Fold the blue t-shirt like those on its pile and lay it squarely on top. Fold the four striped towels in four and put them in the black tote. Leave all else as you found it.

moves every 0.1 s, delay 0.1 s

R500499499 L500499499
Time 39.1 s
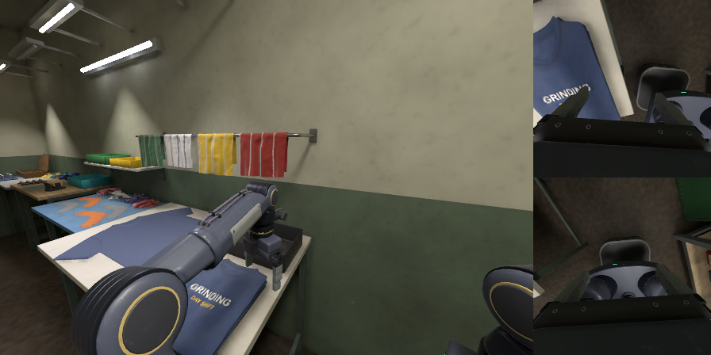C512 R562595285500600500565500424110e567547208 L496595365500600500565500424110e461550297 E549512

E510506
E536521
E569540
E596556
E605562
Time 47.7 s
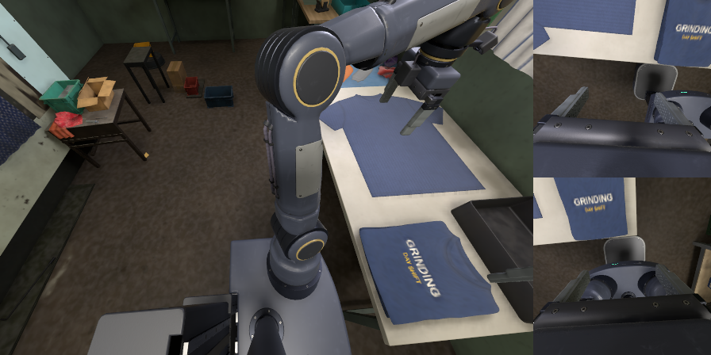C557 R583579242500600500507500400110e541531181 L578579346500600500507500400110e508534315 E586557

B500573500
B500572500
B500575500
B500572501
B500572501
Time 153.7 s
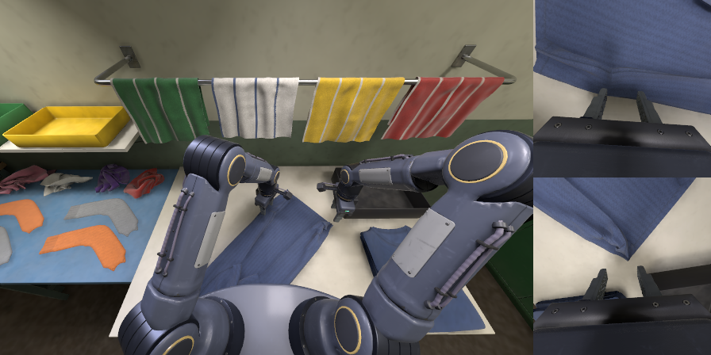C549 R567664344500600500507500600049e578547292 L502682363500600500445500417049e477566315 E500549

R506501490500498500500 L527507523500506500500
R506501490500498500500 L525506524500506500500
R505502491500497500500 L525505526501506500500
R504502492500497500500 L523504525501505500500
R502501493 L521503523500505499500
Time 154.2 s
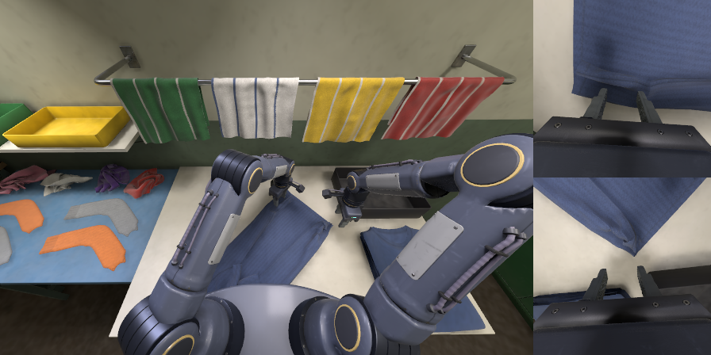C549 R570666339500600500502500600049e580546290 L517685377499600500436499423049e484581321 E500549

R501501495500498499500 L518501519500504499500
R500501496 L513500515501503500500
R499500497500499500500 L508500510501502500500
hold
L500499500
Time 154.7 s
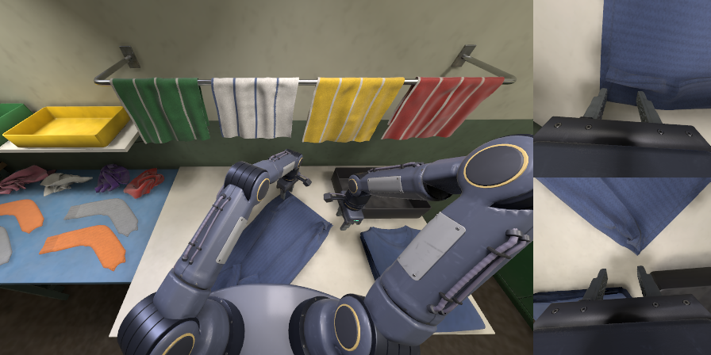C549 R571666338500600500500500600049e580546289 L523686384500600500432499427049e487591324 E500549

hold
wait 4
L498499499
hold
hold
hold
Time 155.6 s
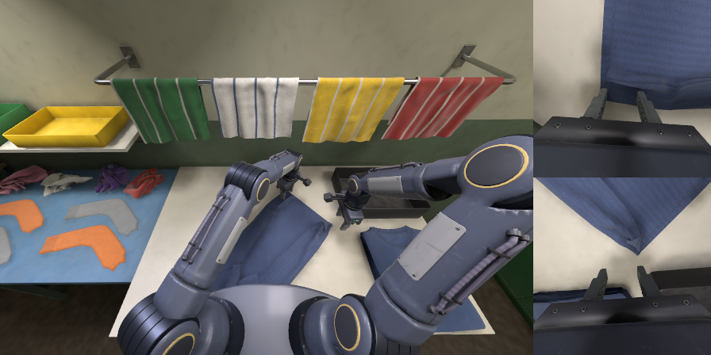C549 R571666338500600500500500600049e580546289 L523686384500600500432500427049e487591324 E500549

L499503498
L499507498
L499511497
L499513497
L499513496
L499511496
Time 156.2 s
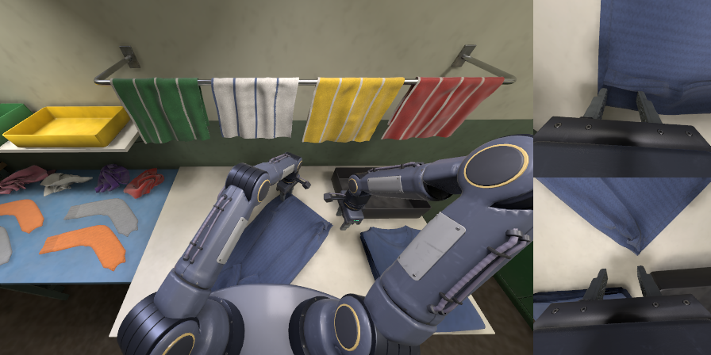C549 R571666338500600500500500600049e580546289 L523691383500600500432500427049e487594325 E500549

L499508498
L499506498500500499500
hold
hold
hold
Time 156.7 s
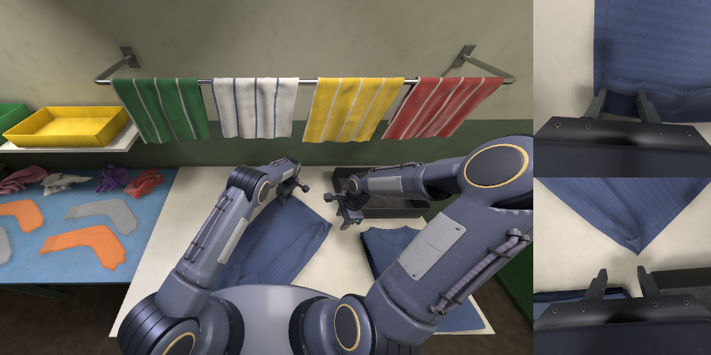C549 R571666338500600500500500600049e580546289 L523695383501600500432500427049e487595325 E500549

hold
L499500499
L499502499
L499503499
L499503499
hold
L499502499
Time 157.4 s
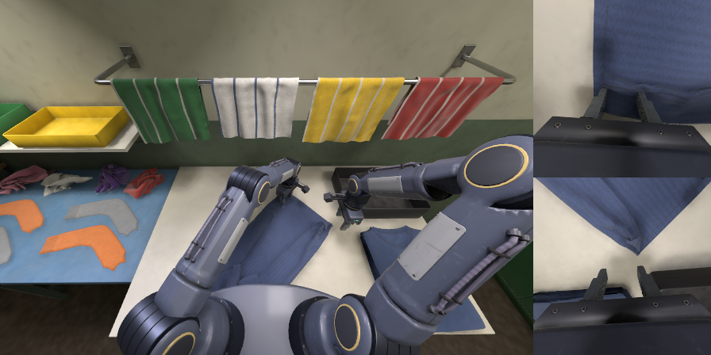C549 R571666338500600500500500600049e580546289 L523696383501600500432500427049e487596326 E500549

hold
L499503499
hold
L499502498
hold
hold
hold
hold
L499502499
hold
hold
L499502498500500500497
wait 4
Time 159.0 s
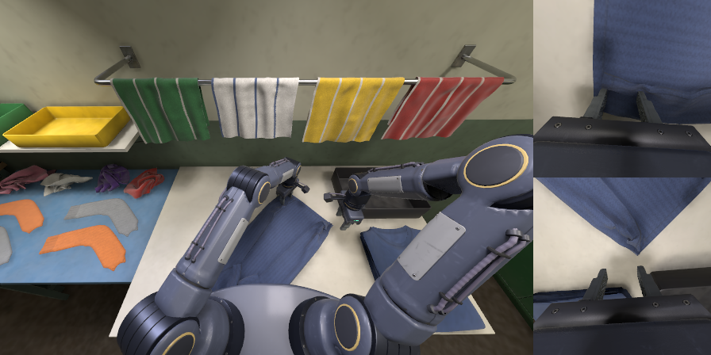C549 R571666338500600500500500600049e580546289 L523695383500600500432500427046e487596326 E500549

L499502498500500500497
hold
hold
L498503498500500500497
hold
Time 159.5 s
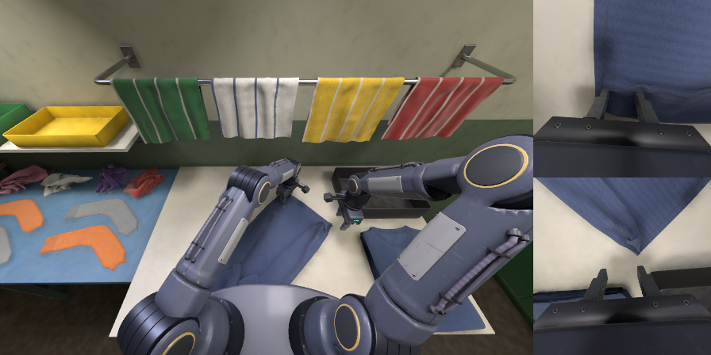C549 R571666338500600500500500600049e580546289 L523696383500600500432500427040e488596326 E500549

L498502498500500500497
hold
hold
hold
L498503498500500500497
hold
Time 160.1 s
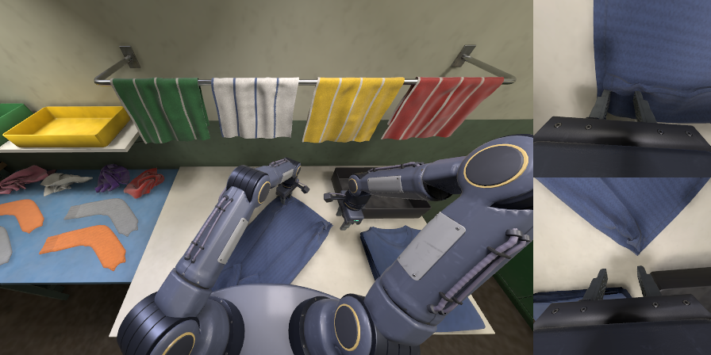C549 R571666338500600500500500600049e580546289 L523696383500600500432500427035e487595326 E500549

L498502498500500500497
hold
L499503499500500500497
hold
L498502498500500500497
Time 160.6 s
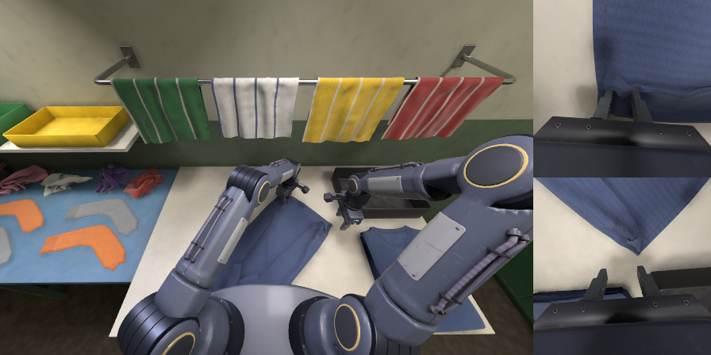C549 R571666338500600500500500600049e580546290 L523696383500600500432501427030e487595326 E500549

hold
L498502498500500500497
hold
hold
L499503499
L499503498500500500497
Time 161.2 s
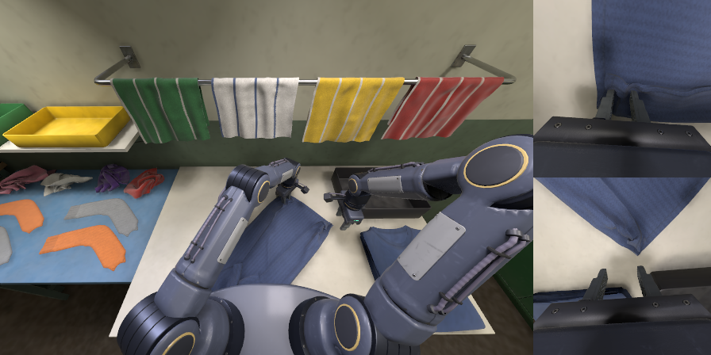C549 R571666338500600500500500600049e580546290 L523696383501600500432501427025e487595326 E500549

L498502498
L498502498500500500497
hold
L499503498500500500497
hold
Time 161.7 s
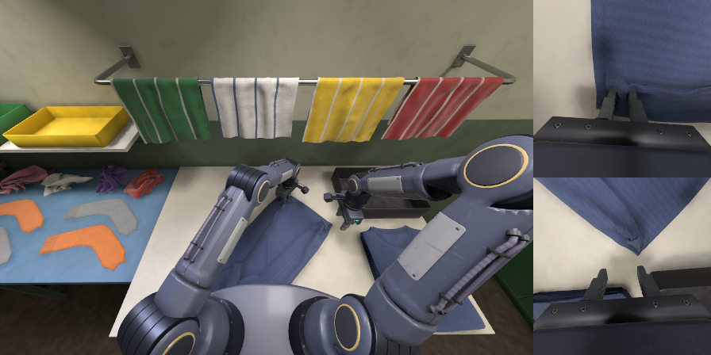C549 R571666338500600500500500600049e580546290 L522696382501600500432501427018e487595326 E500549

L499502498500500500497
L498502498
L498502498500500500497
hold
L499502499500500500497
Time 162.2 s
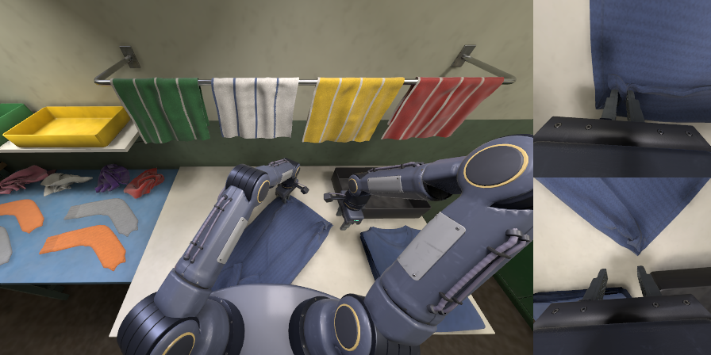C549 R571666338500600500500500600049e580546290 L522696382500600500432501427014e487594325 E500549

hold
L499502499500500500497
hold
L498502498500500500497
hold
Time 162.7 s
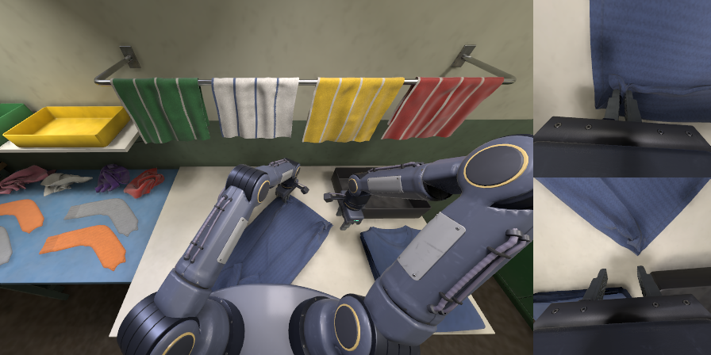C549 R571666338500600500500500600049e580546289 L522696382500600500432501427005e487594325 E500549

hold
hold
L498503498
L498502498500500500506
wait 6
L497500499
L495498499499499500500
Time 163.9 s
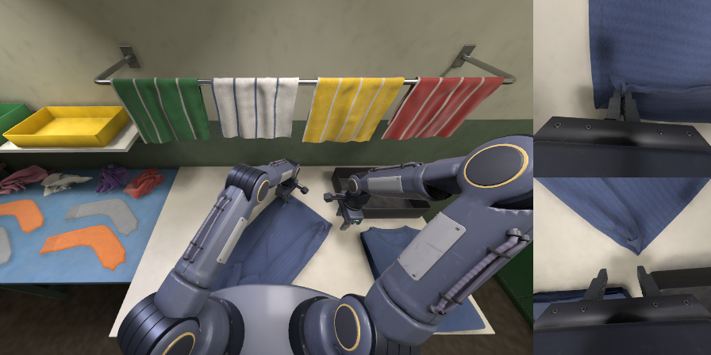C549 R571666338500600500500500600049e580546289 L522695382501600500432501427005e487594325 E500549

L493496500499498500500
L493493501
L493492501500498501500
L494493501
L496494501
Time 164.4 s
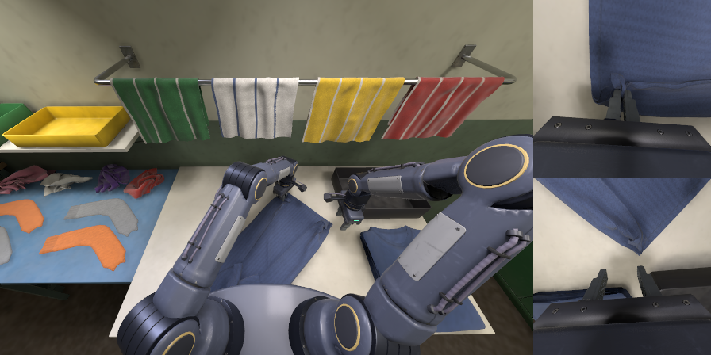C549 R571666338500600500500500600049e580546289 L519693382500600499434499425005e485592325 E500549

L497496500
L498497499
hold
L499499500
hold
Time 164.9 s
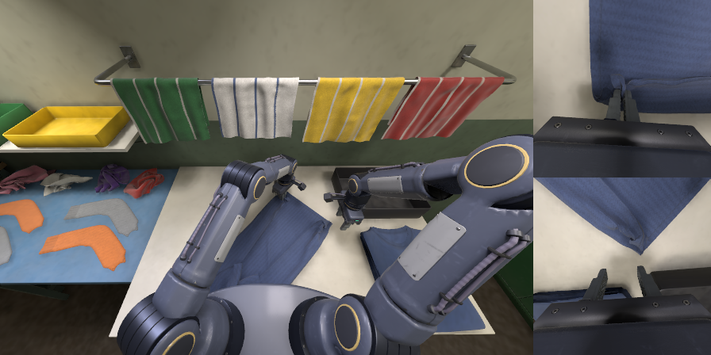C549 R571666338500600500500500600049e580546289 L518692383500600499434499425005e485591325 E500549

L499500499500499500500
hold
hold
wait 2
L501501499500501500500
L503503498
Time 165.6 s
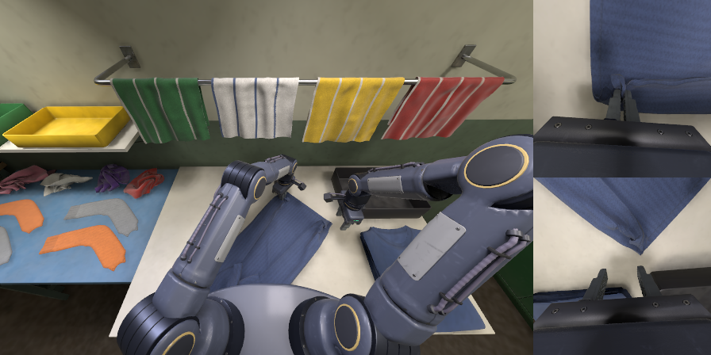C549 R571666338500600500500500600049e580546289 L518692383499600499434499424005e485592325 E500549

L504505497500501499500
L505504498501501499500
L504504498
L504504497500502500500
hold
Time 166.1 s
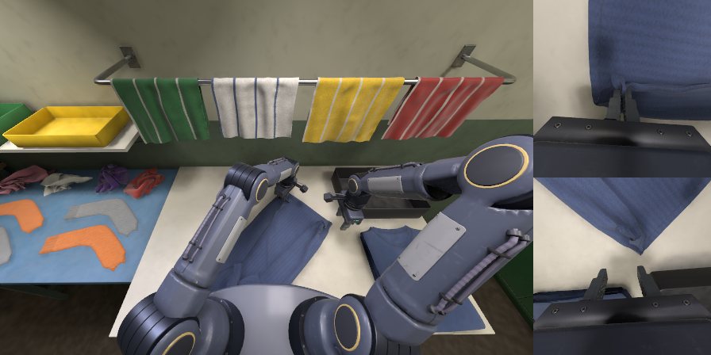C549 R571666338500600500500500600049e580546289 L521695382500600500433500426005e486594325 E500549

L501500499
hold
hold
hold
L499500499501500499510
L500500500501500499505
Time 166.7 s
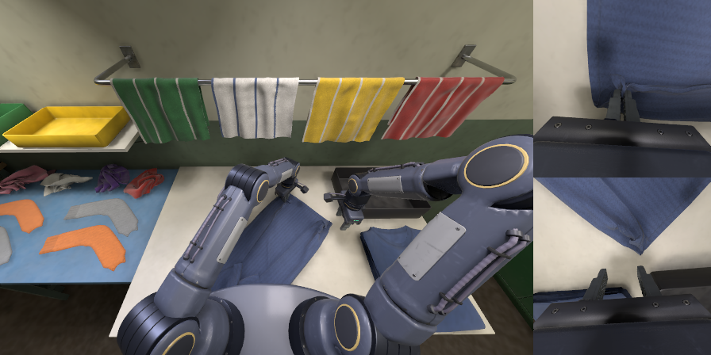C549 R571666338500600500500500600049e580546289 L521695382500600500432500426005e486594325 E500549

L501499501500500500515
L502499501500500500500
L501500501500500500515
L501499502
L501499502501500500529
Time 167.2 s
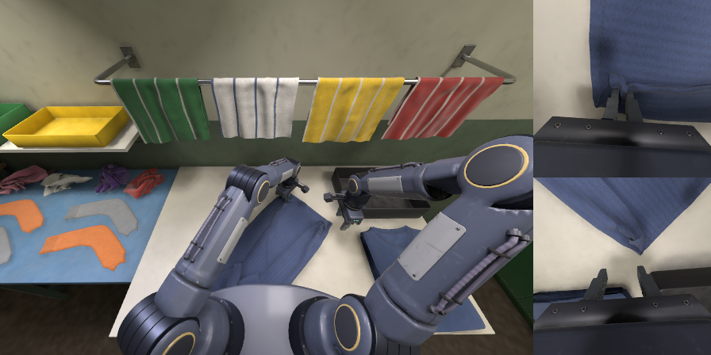C549 R571666338500600500500500600049e580546289 L523695383500600500432500426025e487595326 E500549

L501500501
L501500500500500500511
L501499501
L501499501
hold
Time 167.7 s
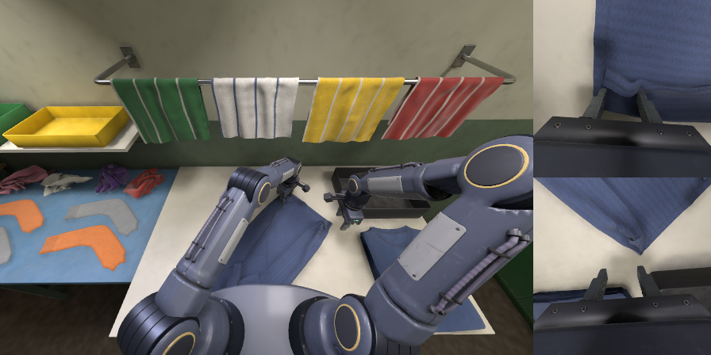C549 R571666338500600500500500600049e580546289 L524695384500600500432500426050e488597326 E500549

hold
hold
L499494499
L499487499
L500481498
L501479495
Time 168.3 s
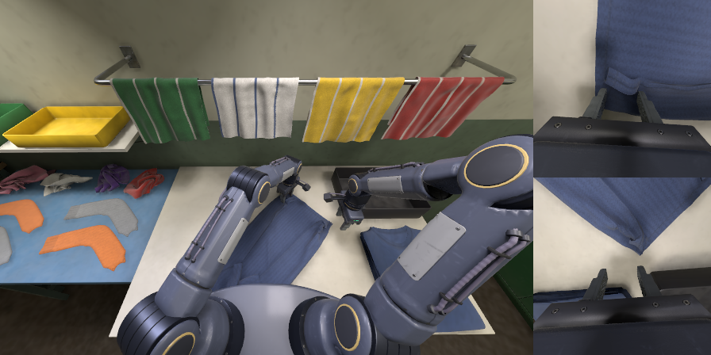C549 R571666338500600500500500600049e580546289 L524692384500600500432500426050e487594325 E500549

L505485489
L509494484
L509500483
L508502485
L505502489
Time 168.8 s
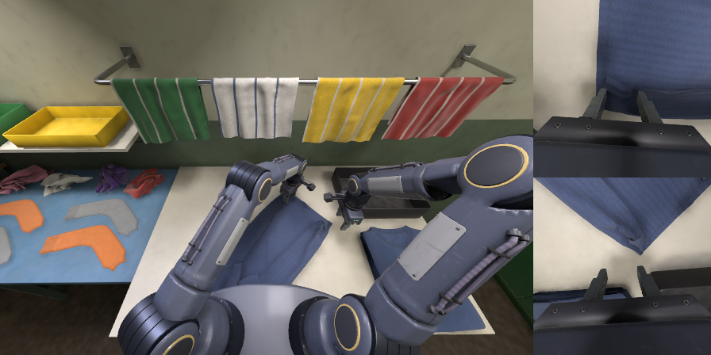C549 R571666338500600500500500600049e580546289 L528687378500600500432500427050e489588322 E500549

L504501492
L502500495
hold
hold
L501501497
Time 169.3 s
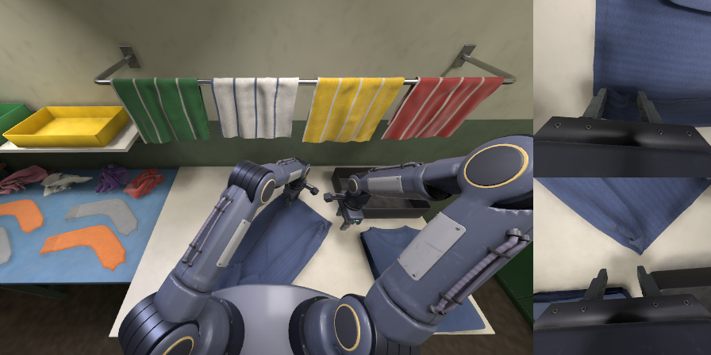C549 R571666338500600500500500600049e580546289 L529688375500600500432500426050e490587321 E500549

L503504494
L505507492
L505510493500501500500
L504511495
L501510497
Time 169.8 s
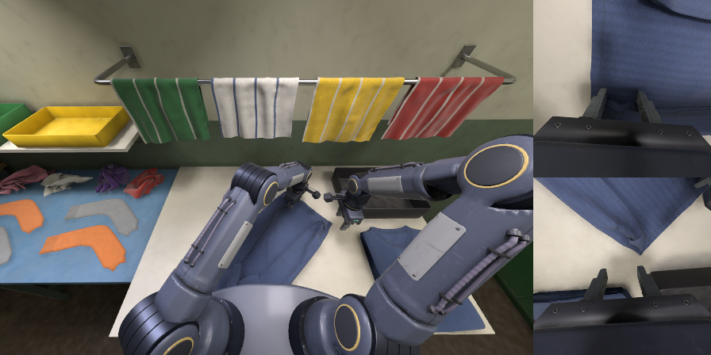C549 R571666338500600500500500600049e580546289 L532693372500600500432500427050e492590320 E500549

L500507498
L499506498
hold
hold
hold
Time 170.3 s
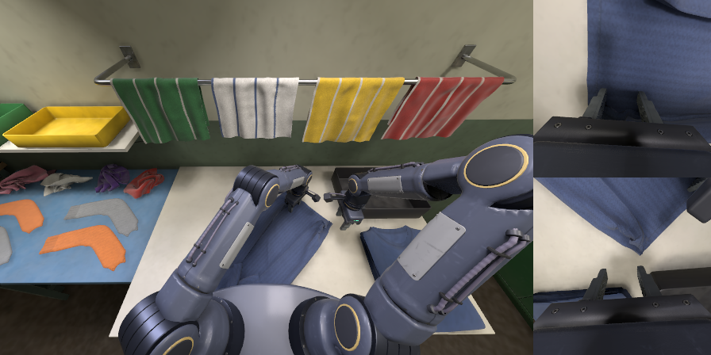C549 R571666338500600500500500600049e580546289 L532695372500600500432500427050e493591321 E500549

hold
L499500500
L499501500
L499502499
hold
L499501499
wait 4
L498501500500499500500
L496501502499498500500
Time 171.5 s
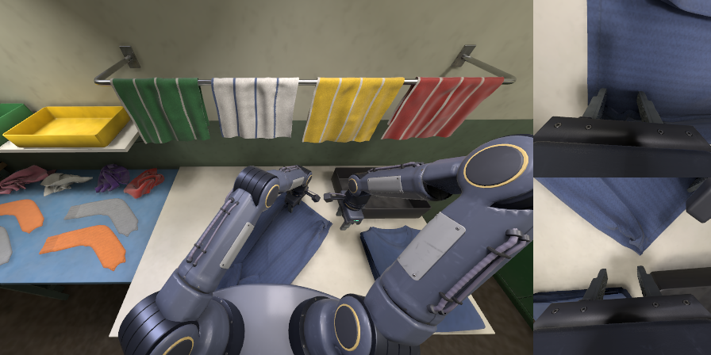C549 R571666338500600500500500600049e580546289 L532696372500600500432500427050e493592321 E500549

L492501504500497500500
L488501506500496500500
L485501508500496500500
L483501510500495500500
L482501510500495500500
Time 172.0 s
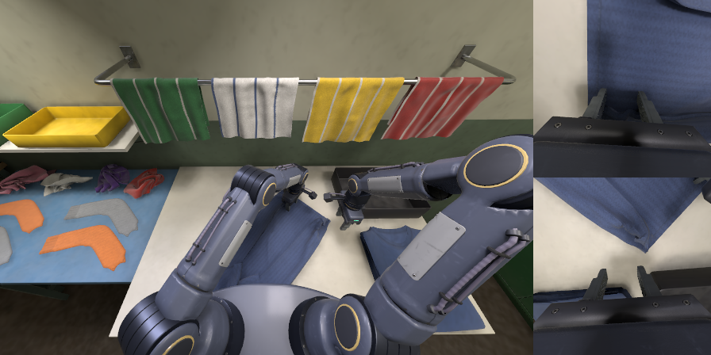C549 R571666338500600500500500600049e580546290 L527696376500600500436500423050e490592323 E500549

L481501509500495500500
L481501509500495500500
L481501509500495500500
L481501509500495500500
L480501509500495500500
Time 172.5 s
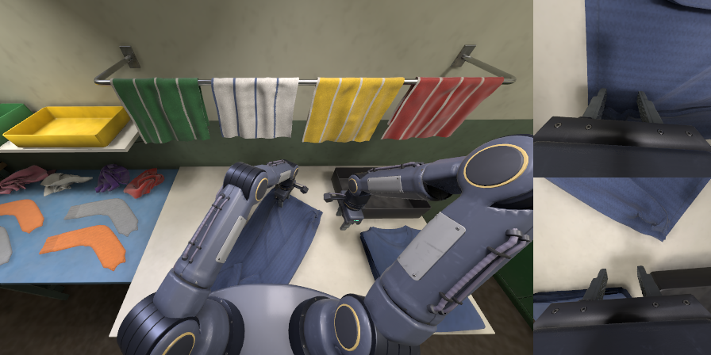C549 R571666338500600500500500600049e580546289 L519696381501600499444500417050e484592326 E500549

L480501508500495501500
L480501507500495501500
L480501507501495500500
L480501507501494500500
L480501507500494500500
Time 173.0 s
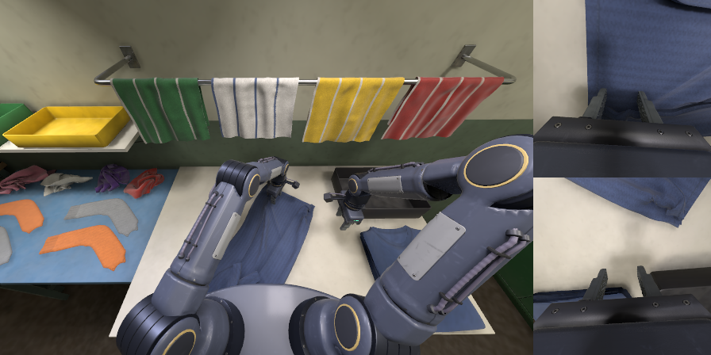C549 R571666338500600500500500600049e580546289 L509696386501600500452500412050e479592328 E500549

L480501507500495500500
L479501507500495500500
L479501506500495501500
L480501505500495501500
L479501505500495500500
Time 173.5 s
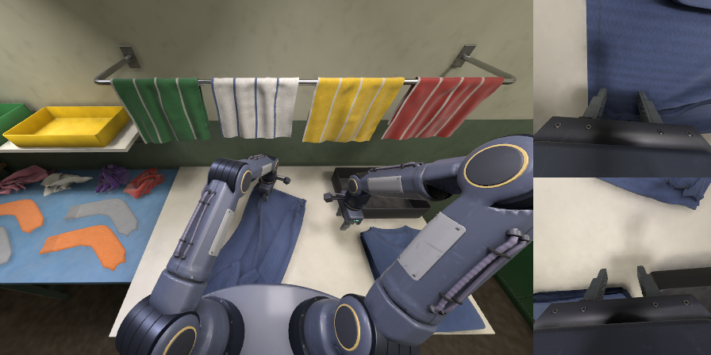C549 R571666338500600500500500600049e580546289 L499696390500600500461500408050e474592330 E500549

L479501505500495500500
L479501504500495500500
L479501504500495500500
L479501503500495500500
L478501503500495500500
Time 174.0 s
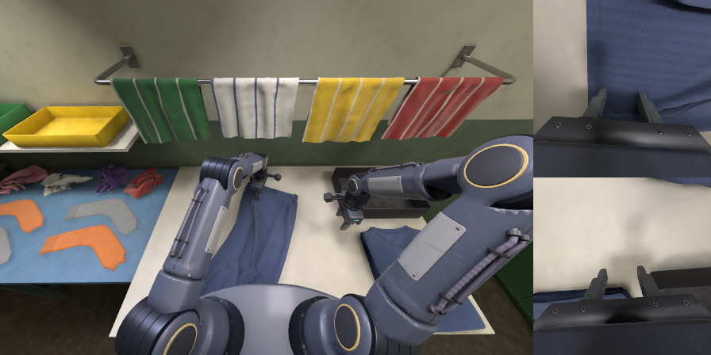C549 R571666338500600500500500600049e580546289 L489696392501600499470500405050e468591332 E500549

L479501503500495501500
L478501502500495501500
L478501502500495500500
L478501502500494500500
L478501501500494500500
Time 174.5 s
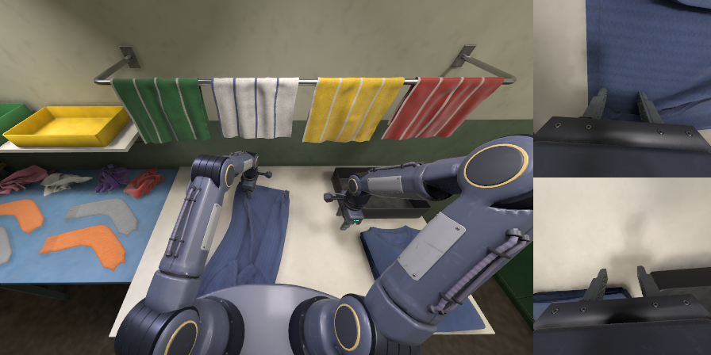C549 R571666338500600500500500600049e580546289 L478696394501600500479500402050e463591333 E500549

L478501500500495500500
L478501500500495500500
L478501500500495501500
L478501500500495501500
L478501500500495500500
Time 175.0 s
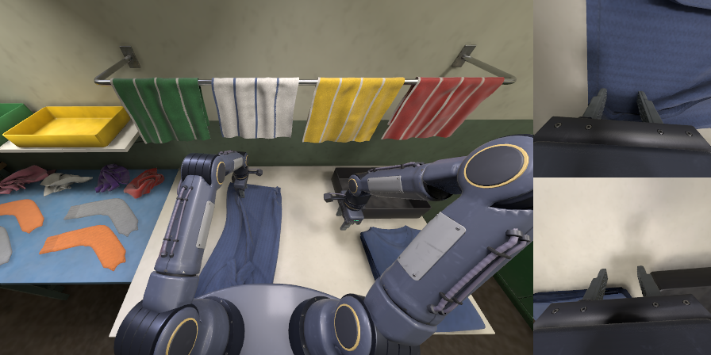C549 R571666338500600500500500600049e580546289 L468696395501600500489500401050e457590333 E500549

L478501499500495500500
L478501498500495500500
L477501498500495501500
L481501498500496501500
L486501498500497500500
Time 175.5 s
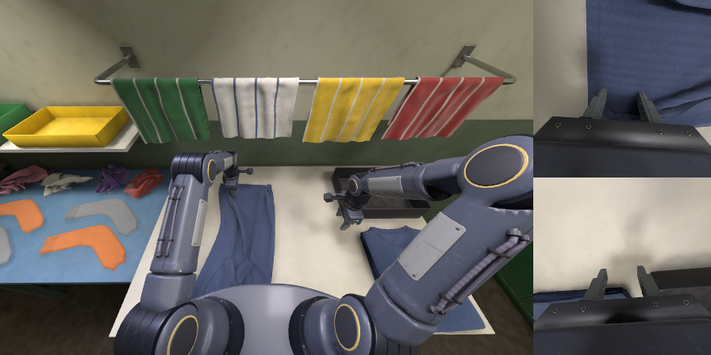C549 R571666338500600500500500600049e580546289 L457696395500600500498500400050e452589333 E500549

L491501498500498500500
hold
hold
hold
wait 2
L502493499
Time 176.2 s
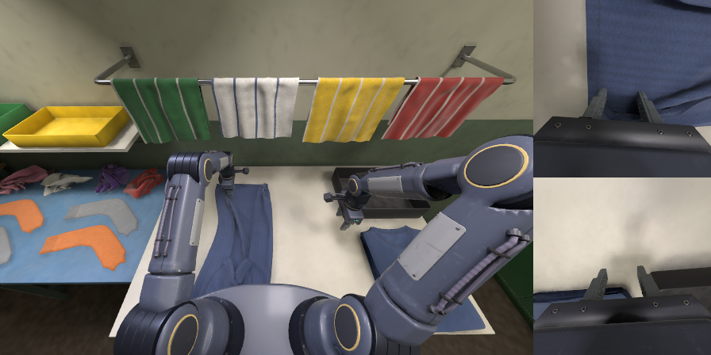C549 R571666338500600500500500600049e580546289 L454696395501600500500500400050e450588333 E500549

R498499499 L505485497
R491496502 L505479490
R482493505501500500503 L502476481
R476492507502500500500 L498477475502500500500
R475493509503500500504 L497480471504500500503
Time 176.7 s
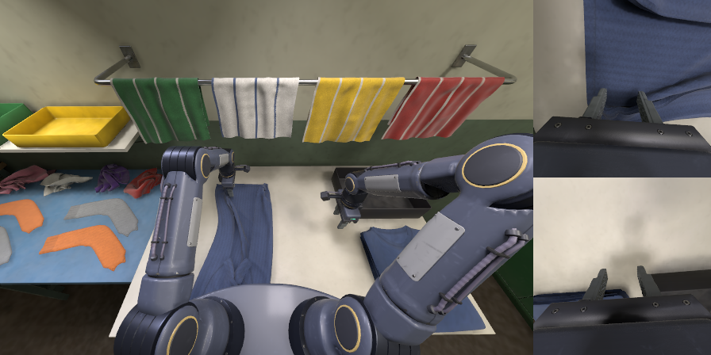C549 R566665339500600501500499600049e578546290 L456687390500600500500500400050e451576328 E500549

R475494511506500500500 L497482469506500500500
R478496511507500500500 L496483469507500500505
R479496511508500500500 L496482469507500500500
R480496511508500500504 L495482469507500500507
R482497511507500500500 L495483469507500500500
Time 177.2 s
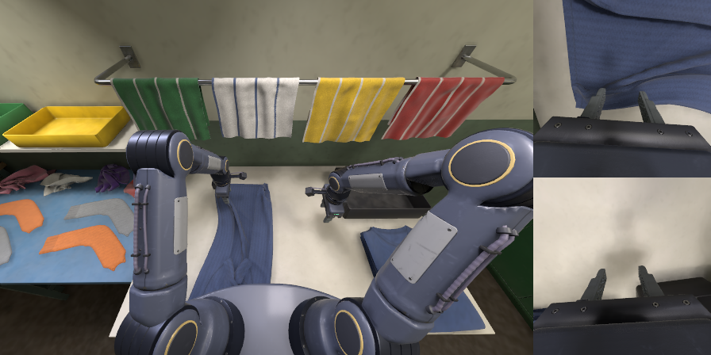C549 R554662346500599512500488599057e572544291 L454677373500599513500513401057e448557314 E500549

R484497510507500500500 L495484469507500500500
R488498509507500500500 L494486472506499500500
R491498507506500501503 L495489476505500500500
R494499506505500501500 L497492482504500500500
R497499504503500500500 L497494487502500501503
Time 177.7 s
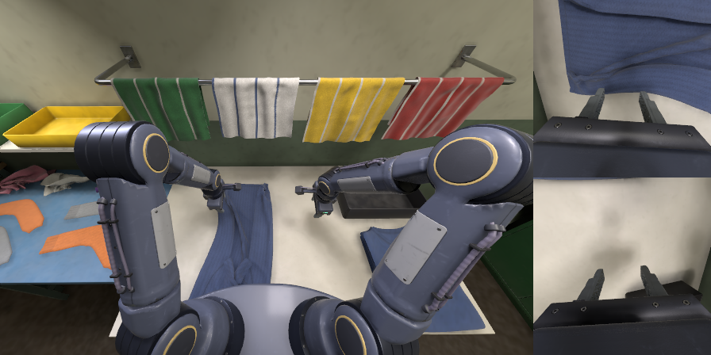C549 R547661351500597524500476597060e568544292 L452670359501597524501524403057e447547301 E500549

R498499501 L498497493501500501500
R499499500501500500500
hold
hold
hold
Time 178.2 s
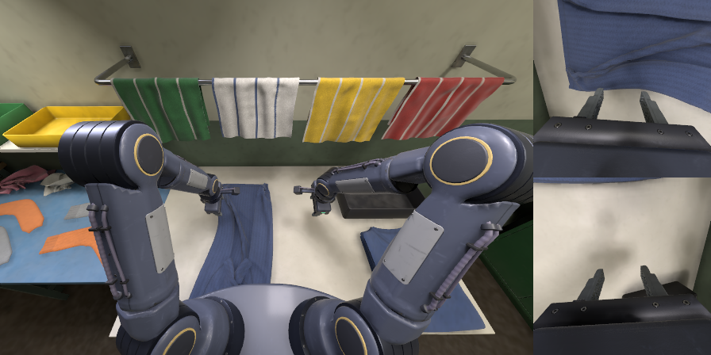C549 R546661352500597526500474597060e567543292 L451669357500597526501526403060e447546300 E500549

hold
hold
hold
R501500499
L501499499
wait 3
B498501500
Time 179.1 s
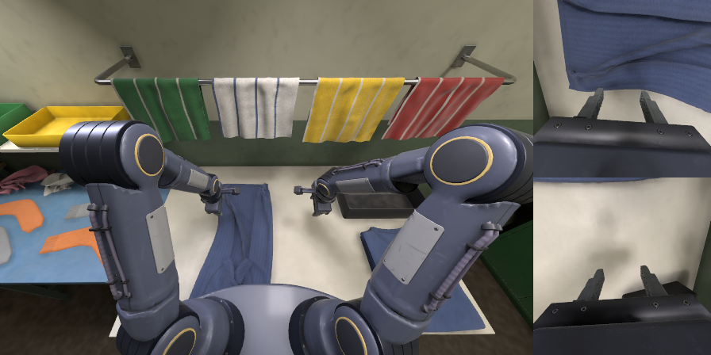C549 R546661352500597526500474597060e567543292 L451669357500597526501526403060e447546300 E500549

B492503500
B482506500
L499499498 B472509500
B463512501
B456514501
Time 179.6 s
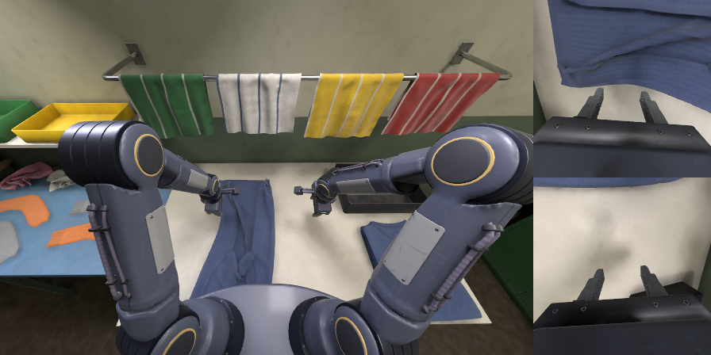C549 R546661352500597526500474597060e567543291 L451669356500597526501526403060e447546299 E500549

B448516500
B443518500
B439520501
B437520501
B434521501
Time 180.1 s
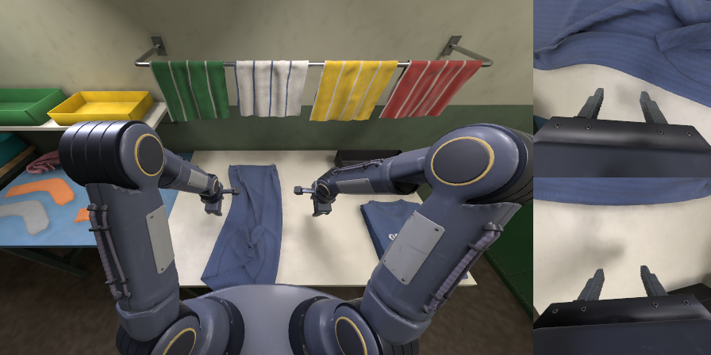C549 R546661352500597526500474597060e567543292 L451669357500597526501526403060e447546299 E500549

B436521501
B436521500
B440520500
B444518501
R500499500 B451515501
